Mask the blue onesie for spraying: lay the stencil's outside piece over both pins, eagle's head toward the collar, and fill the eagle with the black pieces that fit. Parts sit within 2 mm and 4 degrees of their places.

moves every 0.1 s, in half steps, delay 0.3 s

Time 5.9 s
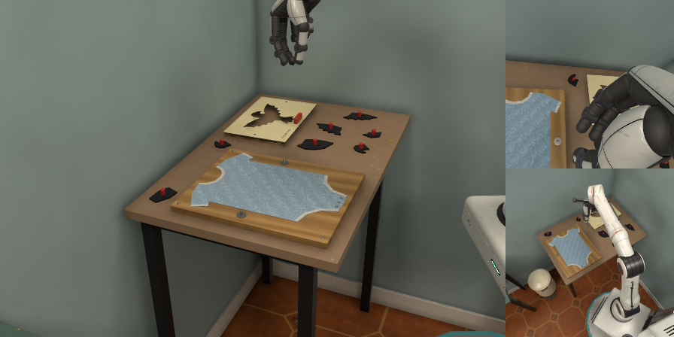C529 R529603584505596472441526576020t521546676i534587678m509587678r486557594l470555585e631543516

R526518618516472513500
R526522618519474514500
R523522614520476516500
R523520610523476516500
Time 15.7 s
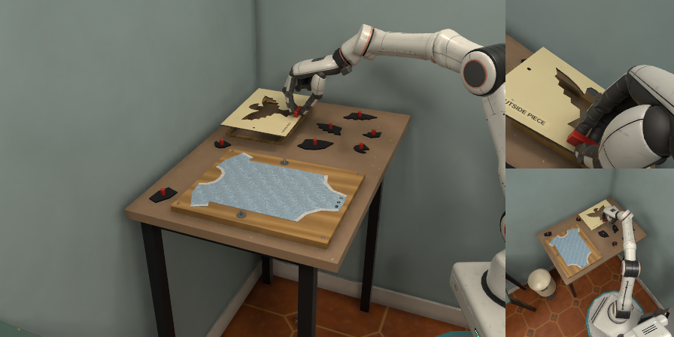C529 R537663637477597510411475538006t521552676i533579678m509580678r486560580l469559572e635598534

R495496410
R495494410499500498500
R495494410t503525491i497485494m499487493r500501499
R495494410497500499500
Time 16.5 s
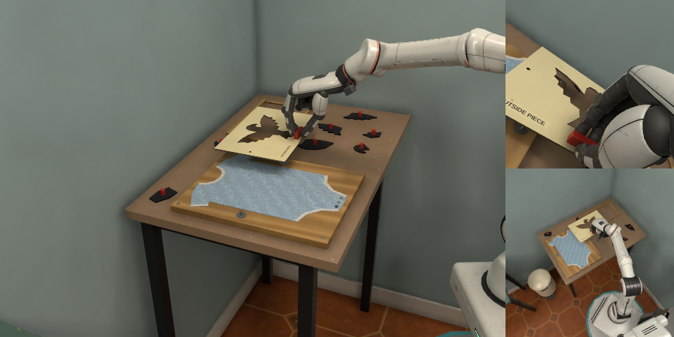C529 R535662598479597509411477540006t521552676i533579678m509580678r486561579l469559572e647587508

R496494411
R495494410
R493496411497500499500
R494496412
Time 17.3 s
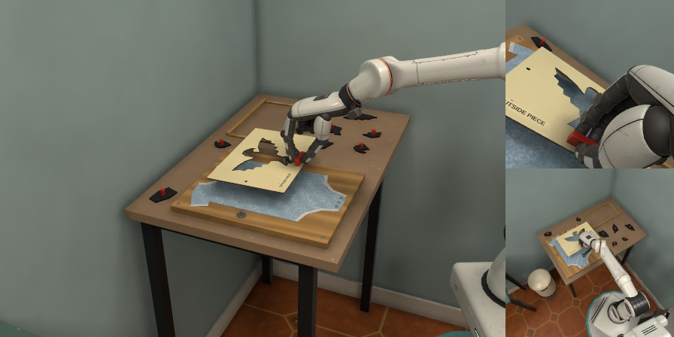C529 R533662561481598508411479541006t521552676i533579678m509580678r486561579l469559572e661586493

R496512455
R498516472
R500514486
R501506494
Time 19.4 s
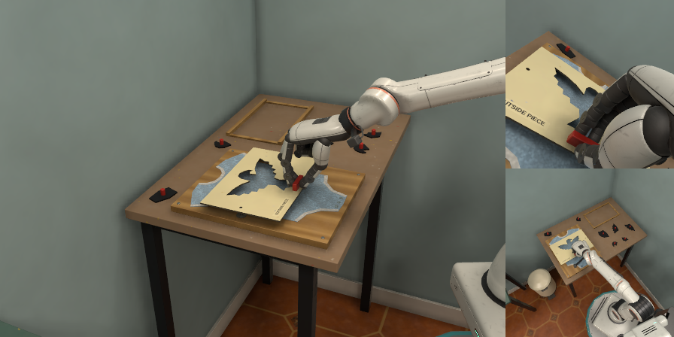C529 R530668542480598509412478543006t521552676i533579678m509580678r486561579l469559572e668587492

R502498503
hold
Rt504525491m499486493
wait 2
R502498499
R502500499
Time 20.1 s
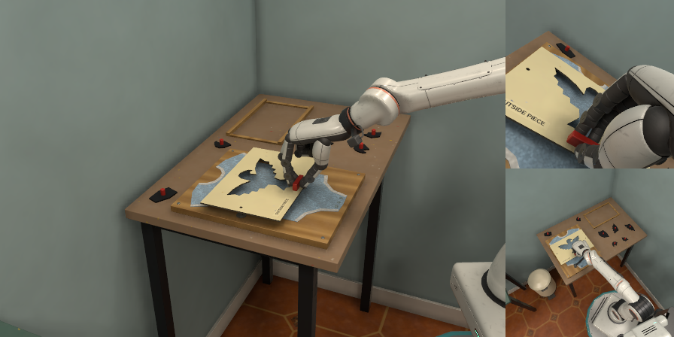C529 R530668543480598509412478543006t521552676i533579678m509580678r486561579l469559572e668587492

R502502499
R502502499501500502500
R500504500
R500504500
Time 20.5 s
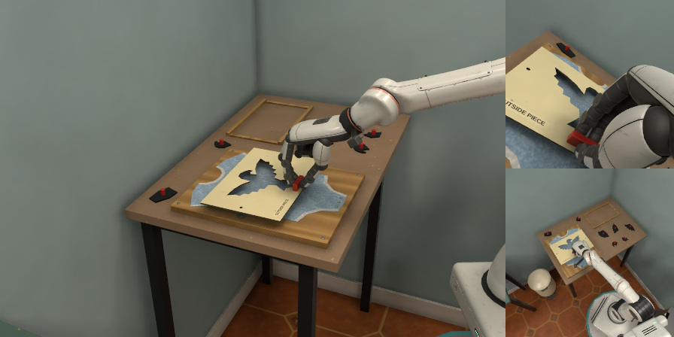C529 R530668542480598509412478543006t521552676i533579678m509580678r486561579l469559572e668587492

R500506500
R500506500500500500500
R500506500498500497500
R498506501496500493500
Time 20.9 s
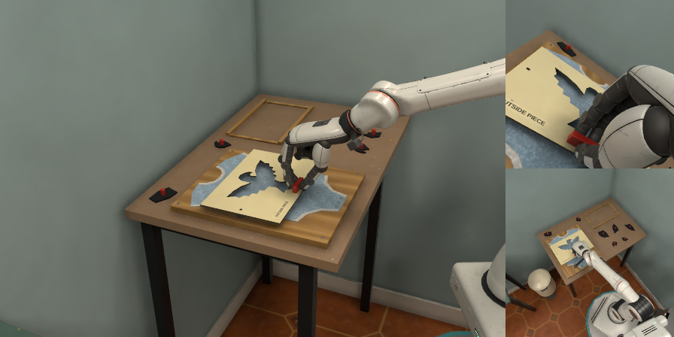C529 R530670542480598509412478542006t521552676i533579678m509580678r486561579l469559572e667587492

R497506502497500492500
R497504502496500491500
R498502501497500492500
R498500501497500495500
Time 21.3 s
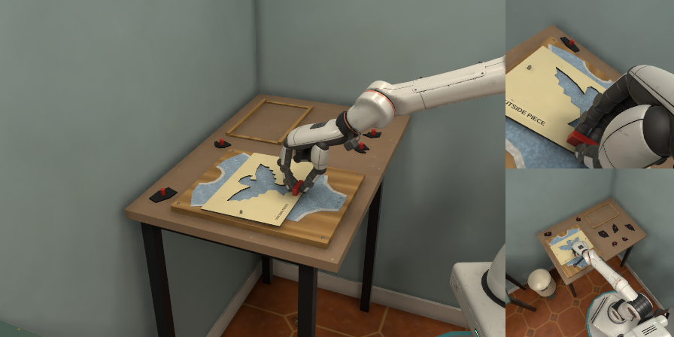C529 R530671542484598507411483543006t521552676i533579678m509580678r486561579l469559572e665586493

hold
hold
R501500502501500497500t503519494i498489496m499490495
R501498502t501507499i499496499m500497499
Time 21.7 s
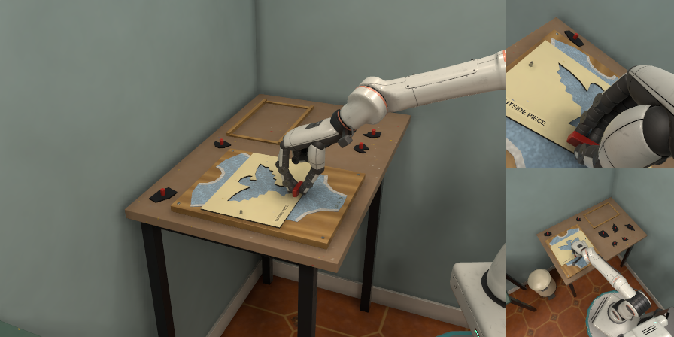C529 R529672542489599504411489543006t521551676i533578678m509579677r486561579l469559572e662586495

R500498500500500500500t500499500i500501500m500501500
Rt500499500
R503496501t500499500i500502500m500502500
Rt500498500i500502500m500502500
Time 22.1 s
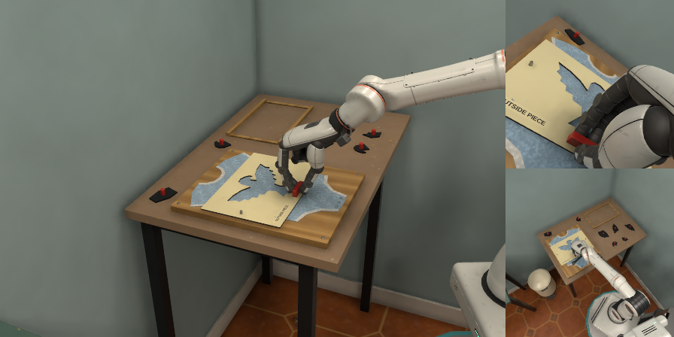C529 R529672543490599504410489543008t521550677i533579678m509580678r486561579l469559572e661586495

R500492500t500495500i500507500m500506500r500499502l500499502
R500488500t501490500i500512500m500511500
R500482500t501488500i500515500m500514500r500497509l500499506
R500478500r500498506l502496506
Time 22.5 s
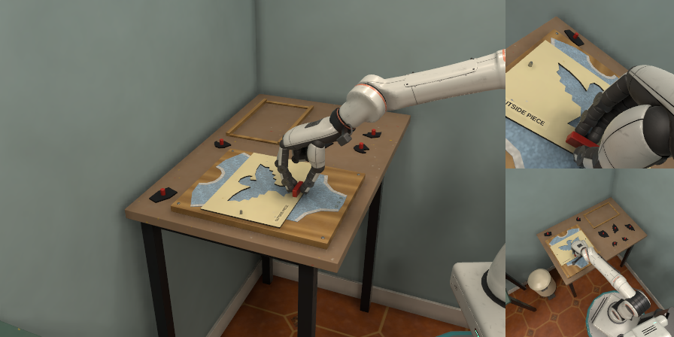C529 R530672543490599504410489543012t520548677i533581678m509582678r486561579l469559572e661586495

R500474500t500496500l501498508
R502472499r500500503
R503474501l500501504
R501478502r500500503
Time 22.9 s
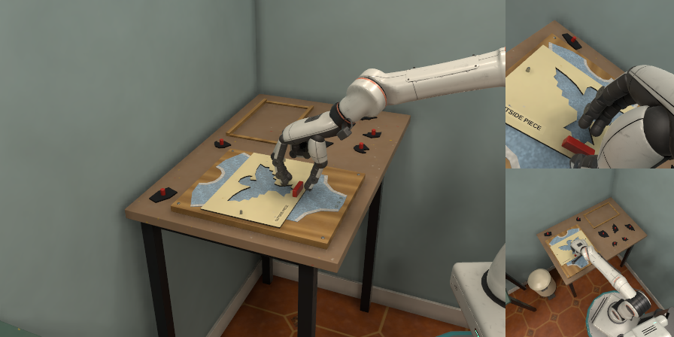C529 R529667543490599504411489543040t521536677i533597678m509597678r486558587l470555579e662586494

Rr500500503l501500502
R500496500r500500503
Rr500500503l501499501
Rr500499502
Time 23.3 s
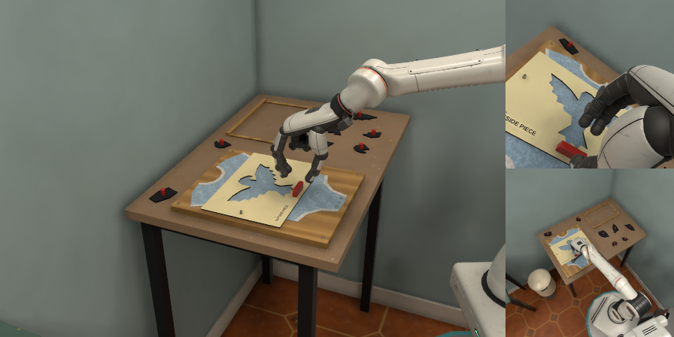C529 R530662543490599504410489543040t521536677i533597678m509597678r486558590l469556583e663586494

hold
Rt500495501i500508502m500495497
Rt500479503i497524504m498477481
Rt500463501i493537501m499466456
Rt501460498i491540496m500473440
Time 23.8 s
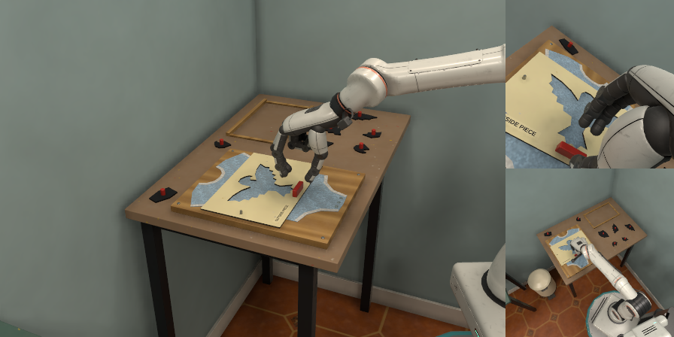C529 R529662543490599504410489543041t521535677i533599679m509596677r486557593l470555584e663586494

Rt500468496i492528495m502488451
Rt500482496i494515496m501497476
Ri497505499m500499491
Rm500500495
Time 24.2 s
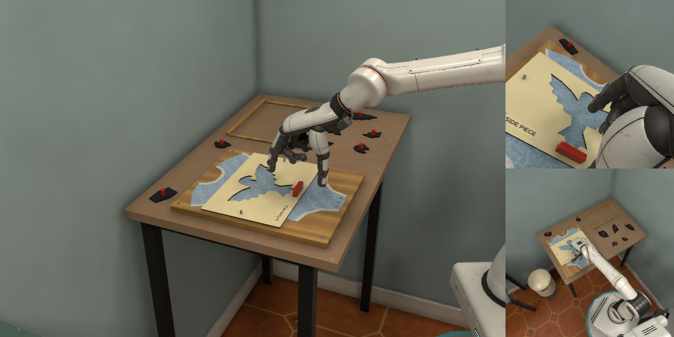C529 R529662543490599504410489543083t521497678i526640679m508562623r486557593l470555584e663586494

Rm500501496
R504496507t500511502i500496502
R512492521500502500500t500517502i500491502
R522490540498508501500t500517501i500489501
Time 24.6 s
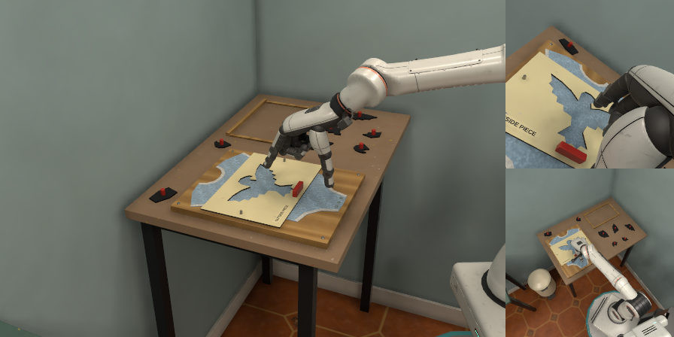C529 R529662543490599504410489543099t521485675i521647677m509562606r486557593l470555584e663586494

R531492561497516502500t500512500i500488500
R538496571496524501500t500511500i500489500
R534498566494530502500t500513500i500488500
R532500558495534503500t500514500i500488500
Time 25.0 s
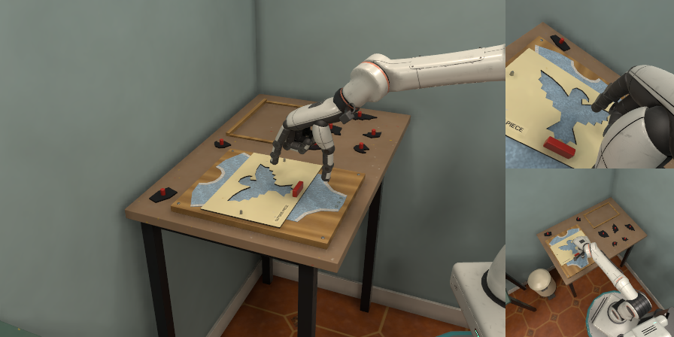C529 R533661549490599504413489547076t521502677i522637678m509562605r486557593l470555584e664586493

R529500555495536503500t500511500i500489500
R528500553495536503500t500509500i500488500
R527500552497536502500t500509500i500488500
R527498552497536502500t500508500i500488500
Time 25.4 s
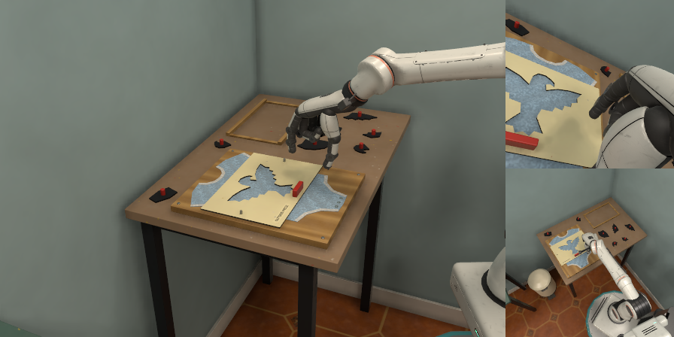C529 R541661565487599501428490569051t521518677i522620678m509562605r486557593l470555584e664586492

R527498552497536502500t500509500i500488500
R527500552498536504500t500509500i500488500
R529500550496536505500t500510500i500488500
R529500550496536505500t500510500i500487500
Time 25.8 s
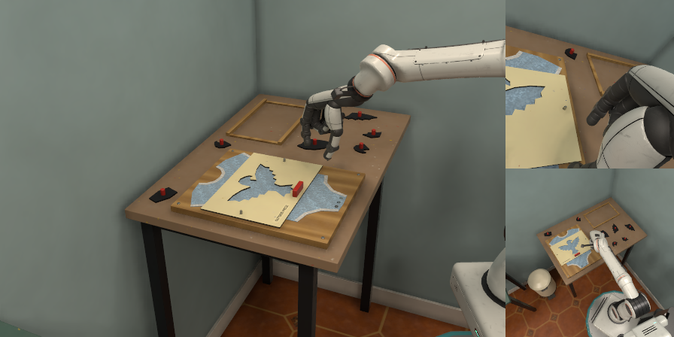C529 R546661575485599500447492584036t521527677i522607678m509562605r486557593l470555584e663586493

R529500550499536506500t500511500i500489500
R526500550501534504500t500505500i500494500
R528500549499534506500t500504500i500497500
R528500549499536506500t500501499i500497499
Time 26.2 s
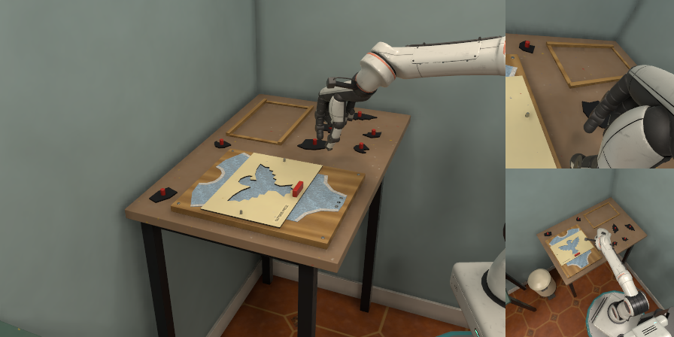C529 R552661588480598501475494597014t521540677i522590679m509562605r486557593l470555584e660586494

R528500549499536506500t501505498i501493498m500500498r500501498l500501499
R526500550501536504500t500501500i500499500m500500501r499500500l500501500
R526500550502536506500t500504499i500496499m500500499r500500499l500500499
R526500550502536506500t500508498i501493498m500500496r500500497l500500497
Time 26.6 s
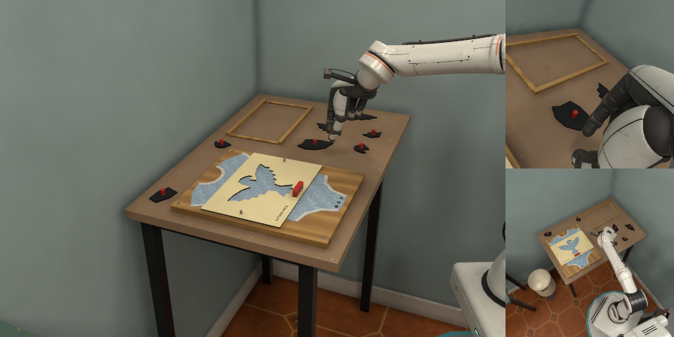C529 R558661599475597505501495600007t522545676i522585678m509562605r486557593l470555584e657586497

R528500549502536506500t499500500i499502500m500500501r500500501l500500501
R527500547502536506500m500500502
R528500549502536506500
R528500549503534505500t500498501
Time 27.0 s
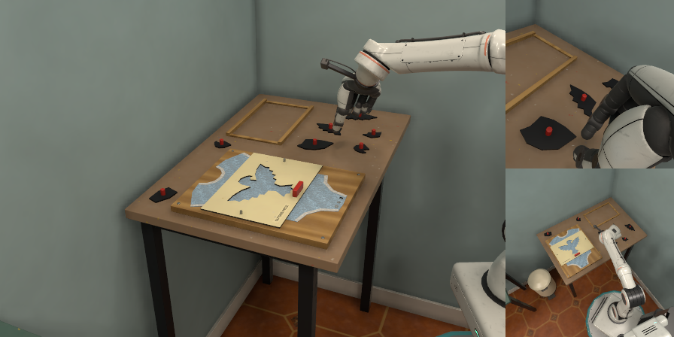C529 R563661609473596511525496597000t522551675i523580676m509562602r486557591l470556582e653586500

R525500548504534507500
R525500548504536507500
R527500547505536504500
R525500548505536504500
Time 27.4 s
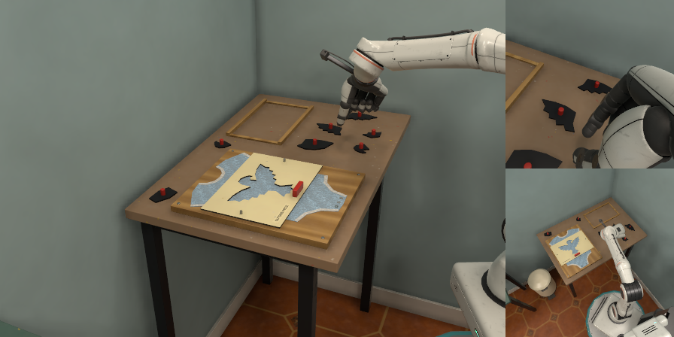C529 R569661622471594520552498585007t521546676i522586678m509562606r486557594l469556585e647587506

R524500547506534506500
R525500548506534506500
R527500547505534504500
R524500547505536504500
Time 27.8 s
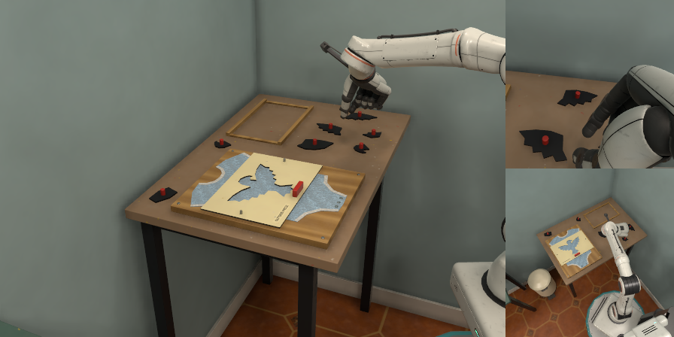C529 R575661633474591531573498568007t521546677i522586678m509562606r486557594l469556585e641589513

R524500547508536504500
R527500552508534504500
R531502561507534503500
R532510565507530503500
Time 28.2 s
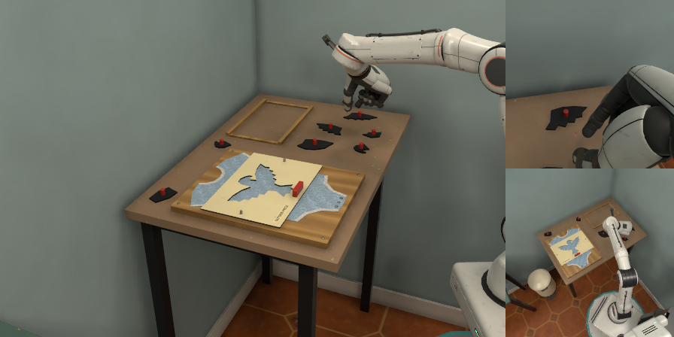C529 R580661643479590539587499549007t521546677i522586678m509562606r486557594l469556585e636592520

R531524561506520501500
R524530544504512499500
R513530520
R501522502
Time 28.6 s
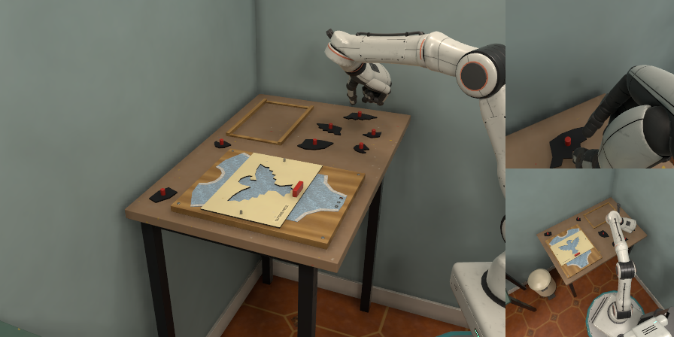C529 R588664659487587547597500526007t521546677i522586678m509562606r486557594l469556585e628600534

hold
R501500497
hold
hold
